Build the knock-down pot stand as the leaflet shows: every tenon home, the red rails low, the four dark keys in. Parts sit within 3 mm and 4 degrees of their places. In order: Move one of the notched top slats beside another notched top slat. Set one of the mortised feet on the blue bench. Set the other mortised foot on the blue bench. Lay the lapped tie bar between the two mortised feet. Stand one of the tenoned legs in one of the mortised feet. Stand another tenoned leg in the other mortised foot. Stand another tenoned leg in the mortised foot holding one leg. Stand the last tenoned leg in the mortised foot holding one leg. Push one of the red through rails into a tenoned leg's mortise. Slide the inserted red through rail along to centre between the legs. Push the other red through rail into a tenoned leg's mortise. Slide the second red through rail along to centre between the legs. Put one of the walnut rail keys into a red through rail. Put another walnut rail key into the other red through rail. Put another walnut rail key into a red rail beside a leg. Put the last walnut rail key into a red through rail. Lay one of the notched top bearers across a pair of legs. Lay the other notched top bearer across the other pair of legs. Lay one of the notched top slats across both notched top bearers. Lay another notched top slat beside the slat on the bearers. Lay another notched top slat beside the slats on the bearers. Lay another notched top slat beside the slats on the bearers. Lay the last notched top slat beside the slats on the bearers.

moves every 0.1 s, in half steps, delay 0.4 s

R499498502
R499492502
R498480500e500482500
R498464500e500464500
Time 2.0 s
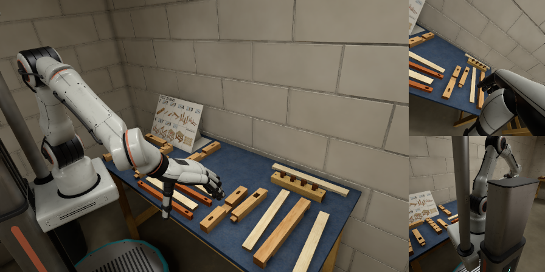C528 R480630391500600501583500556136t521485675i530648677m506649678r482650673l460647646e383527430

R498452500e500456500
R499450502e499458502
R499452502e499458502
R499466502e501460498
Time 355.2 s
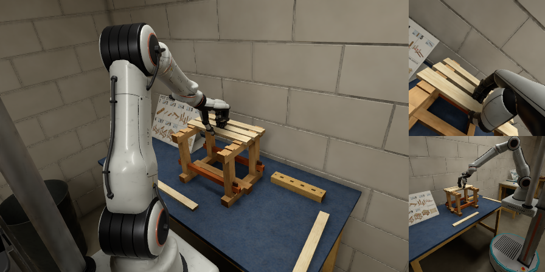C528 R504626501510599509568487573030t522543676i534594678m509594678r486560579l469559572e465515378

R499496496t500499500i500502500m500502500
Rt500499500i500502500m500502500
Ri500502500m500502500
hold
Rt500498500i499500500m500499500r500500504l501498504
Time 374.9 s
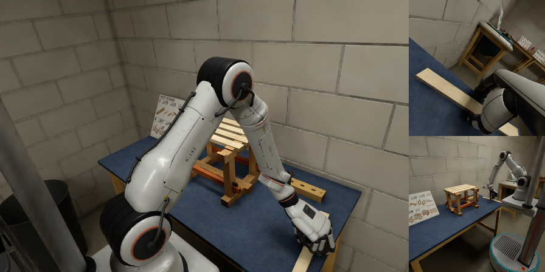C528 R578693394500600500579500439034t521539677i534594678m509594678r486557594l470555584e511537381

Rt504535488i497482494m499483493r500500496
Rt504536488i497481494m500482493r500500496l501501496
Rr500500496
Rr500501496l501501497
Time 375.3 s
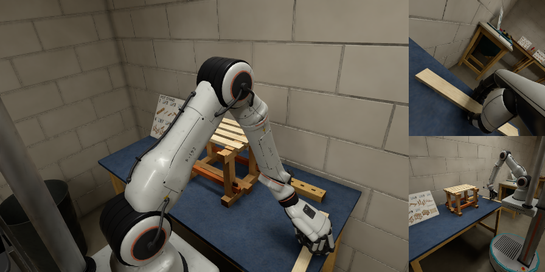C528 R578693394500600500579500439031t521540676i534592678m509592678r486557591l470556582e511537381

Rr500501496l500501497
R498494499
R498472499r499501496l500501497
R498448500
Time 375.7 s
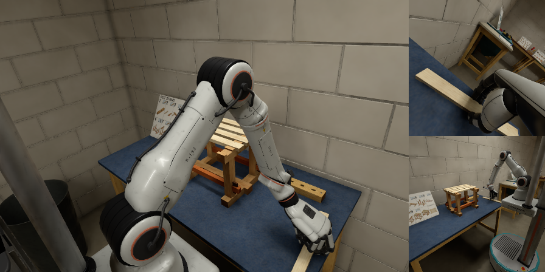C528 R578693394500600500579500439030t521541676i533591678m509592677r486557586l470557578e511537381

R492428510500496502500t503536487r499501497l500501498
R483414523499492504500
R474406531497488505500r500502499l500501499
R471408535497486505500
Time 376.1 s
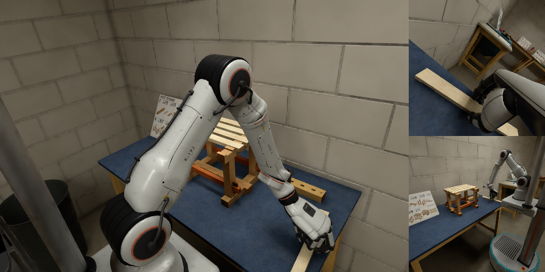C528 R577689394500600500579500439030t521541676i533591678m510592678r486558582l470558574e510535380

R468410538499486506500
R466410539499486506500
R463408542499484506500
R463410542501482506500
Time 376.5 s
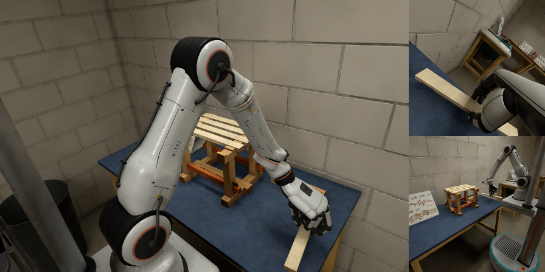C528 R573671400498600499583501445030t521541676i533591678m510592678r486560580l469559573e500524374

R463412542503482505500
R459412543503482505500
R457412545503480505500
R457416545503480505500
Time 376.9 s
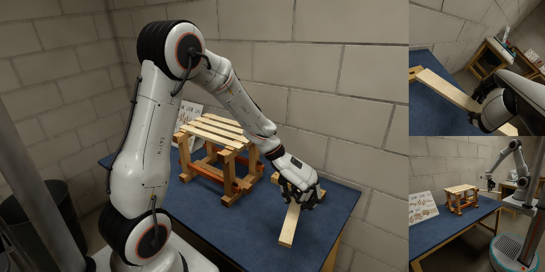C528 R566651409496600498589503454030t521541676i533591678m510592678r486560580l469560573e487515367

R454418548505478503500
R450420551505476503500
R446426552505474503500
R441434555505474503500
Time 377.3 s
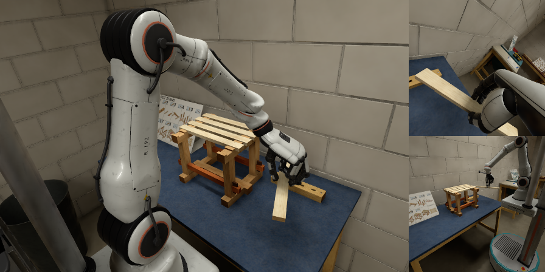C528 R557633418493600499594506467030t521541676i533591678m510592678r486560580l469560573e476510358

R434444561502470501500
R431456564500468502500
R427466566502466501500
R425474567502464501500
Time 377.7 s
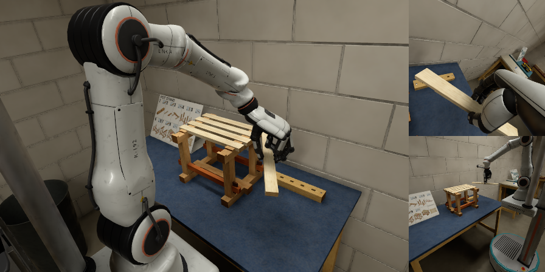C528 R546617429493600501599507485030t521541676i533591678m510592678r486560580l469560573e467507351

R423482567502464500500
R422490570502462500500
R421496568502462500500
R423498567502464500500
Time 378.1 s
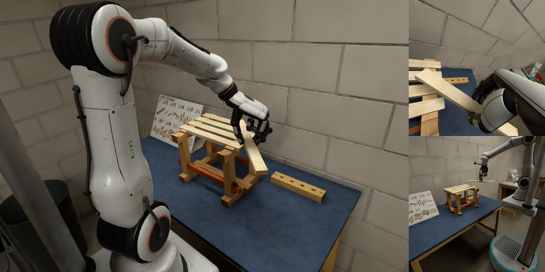C528 R530608443493600499599507509030t521541676i533591678m510592678r486560580l469560573e463506347

R423502565504464499500
R421508568504464499500
R426510563504466499500
R432512559504468499500
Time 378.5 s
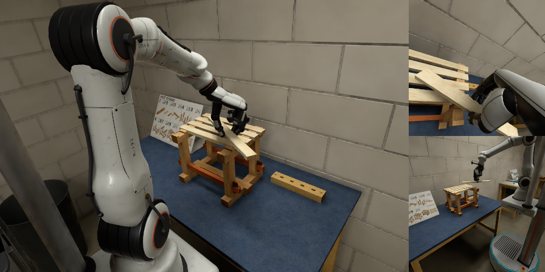C528 R514607458496600497593505536030t521541676i533591678m510592678r486560580l469560573e462506348

R436516552506470499500
R443520546506472499500
R457526535506478501500
R471534523504486501500
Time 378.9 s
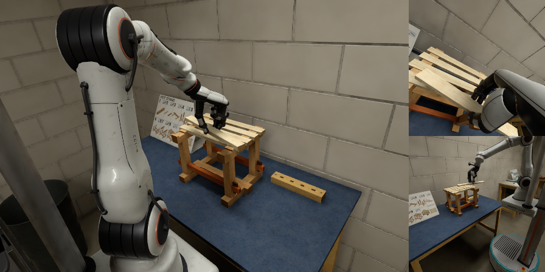C528 R498609472498600497581503558030t521541676i533591678m510592678r486560580l469560573e461507354

R486540510
R495538503502498501500
R500522498
hold
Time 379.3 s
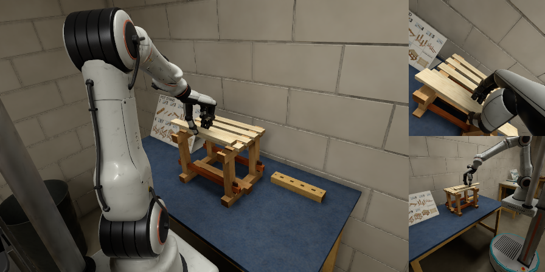C528 R487614481500600499570500572030t521541676i533591678m510592678r486560580l469560573e461508359

hold
hold
hold
R501498498
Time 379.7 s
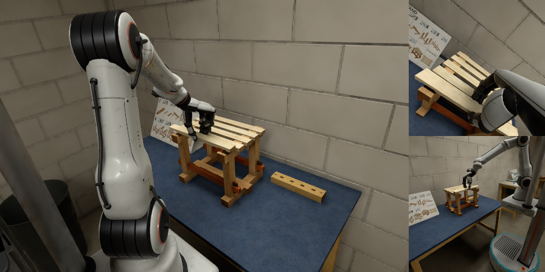C528 R486621482500600500568500573030t521541676i533591678m510592678r486560580l469560573e461509363

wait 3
R501502494503500495500
R500506492506500492500
R498508492508500492500
R499506494508500492500
R500506492506502492500
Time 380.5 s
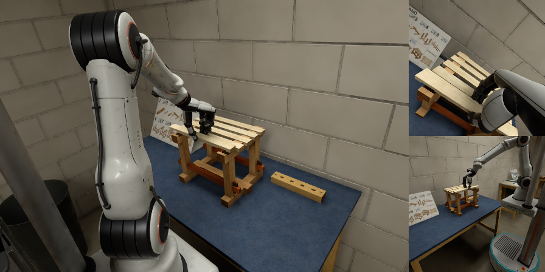C528 R486621482500600500568500573030t521541676i533591678m510592678r486560580l469560573e461509363

R499504494507502494500
hold
hold
hold
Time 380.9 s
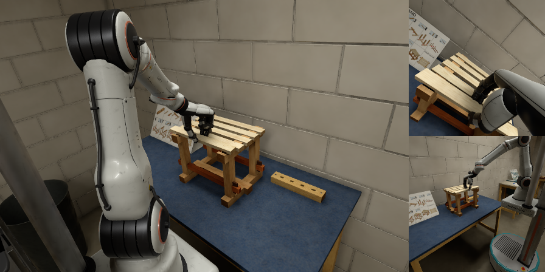C528 R486623482506600506568491573030t521541676i533591678m510592678r486560580l469560573e460509361

hold
R501500498
R503502497500500498500
R501504498
R499504496
R499506496
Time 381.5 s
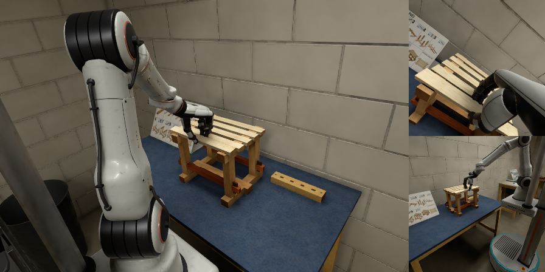C528 R486624482508599508569488572030t521541676i533591678m510592678r486560580l469560573e460509361

R501506496
hold
hold
hold
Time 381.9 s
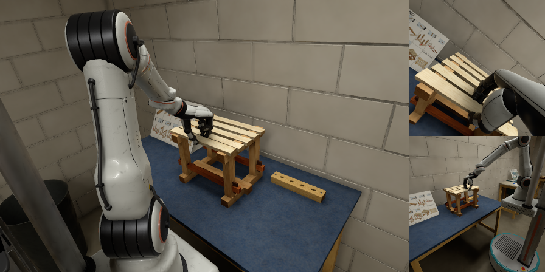C528 R486625481509599508568488572030t521541676i533591678m510592678r486560580l469560573e460509362

Rt501518495i499490497m499491497
Rt500499500i500499500m500499500
Ri500501500m500501500
Rt500499500i500502500m500502500
Rt500499500i500502500m500502500
Rt500498500i500502500m500503500
Ri499502500
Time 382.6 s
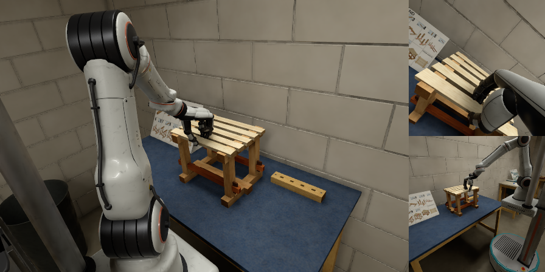C528 R486626481509599508568488572031t521540676i534592678m509592678r486560580l469560573e460509362

Rm500503500
Ri500501500
hold
hold
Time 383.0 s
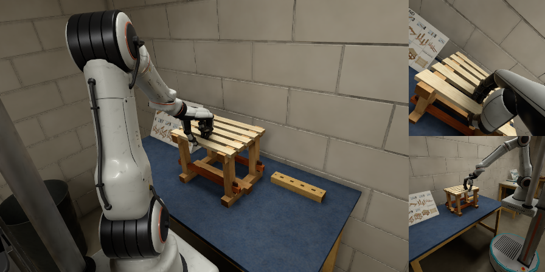C528 R486626481509599508568488572036t521538676i534595678m509595678r486560580l469560573e460509362

R500498498i500501500
Rm501502500
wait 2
R501474498t500494500i500506500m500508501r500498505l500500503
R501450496m499510501l500497507
R498430484m499505500r501496506l500498504
R494426473m499500500r500499508l501498506
R490428457m500498500l501499505
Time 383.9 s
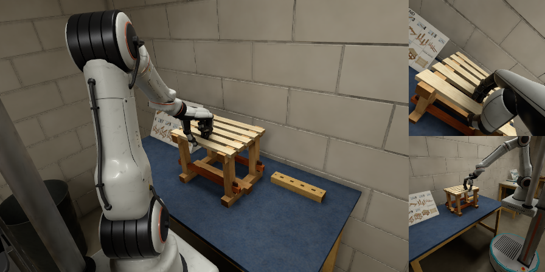C528 R486626481509599508568488572039t521536676i533597678m510597677r486560580l469560573e459509362

R486438442m500498500r499501505l501499505
R485452438r500500503
R486460442r500500502l501499502
R487468445
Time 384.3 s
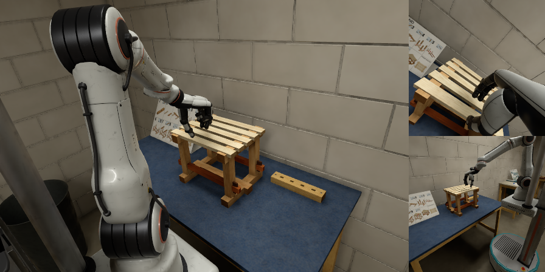C528 R485611478509599509568487572051t521531676i533602678m509604678r486557590l469557580e459507353

R490472449
R492476457
R492482467
R495490481
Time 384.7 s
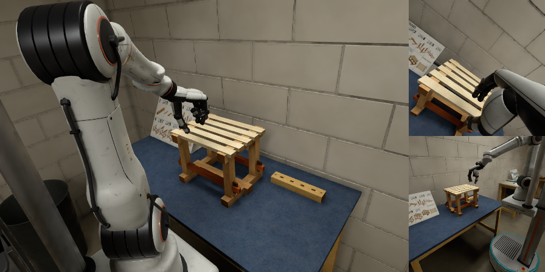C528 R482600465509599509568487572051t521530676i533602678m509603678r486557594l470555584e459506336

hold
hold
hold
R501500498
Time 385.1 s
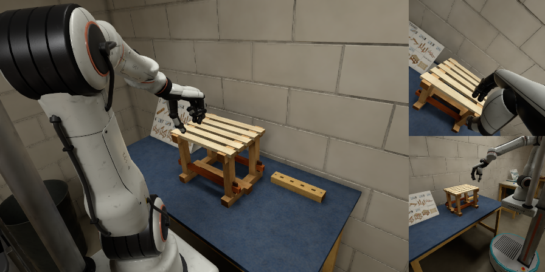C528 R480596457509599509568487572051t521530676i533602678m509603678r486557594l470555585e459507325

hold
hold
hold
hold
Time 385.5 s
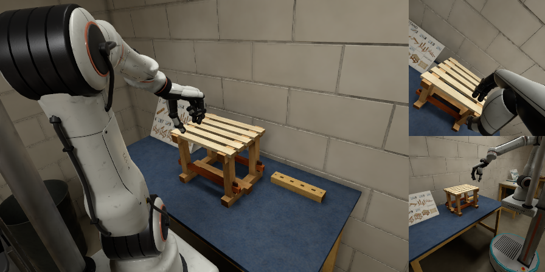C528 R480596457509599508568488572051t521530676i533602678m509603678r486557594l470555585e460507325

hold
hold
hold
hold
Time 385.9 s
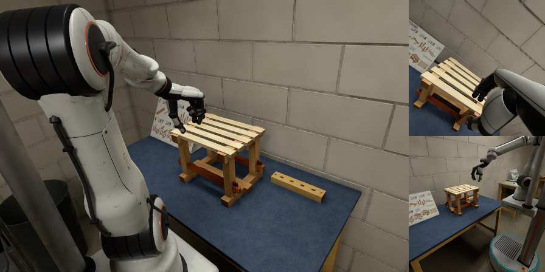C528 R480596457509599508568488572051t521530676i533602678m509603678r486557594l470555585e460507325

hold
hold
hold
hold
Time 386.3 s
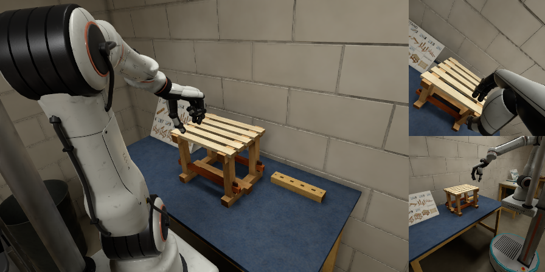C528 R480596457509599508568488572051t521530676i533602678m509603678r486557594l470555585e460507325

done
